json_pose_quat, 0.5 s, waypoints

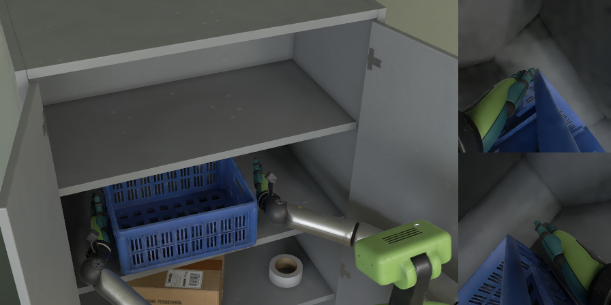R 762 269 101, 57 81 -15, 81 -58 -6, 30, tips 55 104 74, 27 144 97, 4 153 102, -17 145 97, -39 121 88. L 633 612 116, 66 -75 3, -75 -66 -8, 30, tips 56 -104 75, 27 -143 97, 4 -153 102, -17 -145 97, -40 -123 85. Camera -862 481 1357, 81 -10 -58, -12 -99 0
{"right": {"position": [0.762, 0.269, 0.101], "rotation": [0.318, -0.683, -0.329, -0.569], "gripper": 0.030, "thumb": [0.055, 0.104, 0.074], "index": [0.027, 0.144, 0.097], "middle": [0.004, 0.153, 0.102], "ring": [-0.017, 0.145, 0.097], "little": [-0.039, 0.121, 0.088]}, "left": {"position": [0.633, 0.612, 0.116], "rotation": [0.271, 0.622, -0.312, 0.666], "gripper": 0.030, "thumb": [0.056, -0.104, 0.075], "index": [0.027, -0.143, 0.097], "middle": [0.004, -0.153, 0.102], "ring": [-0.017, -0.145, 0.097], "little": [-0.040, -0.123, 0.085]}}

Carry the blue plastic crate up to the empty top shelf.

{"right": {"position": [0.721, 0.320, 0.101], "rotation": [0.433, -0.625, -0.389, -0.520], "index": [0.027, 0.143, 0.097], "middle": [0.005, 0.153, 0.102], "ring": [-0.018, 0.145, 0.098], "little": [-0.039, 0.122, 0.086]}, "left": {"position": [0.641, 0.603, 0.115], "rotation": [0.285, 0.618, -0.320, 0.659], "little": [-0.039, -0.122, 0.086]}}
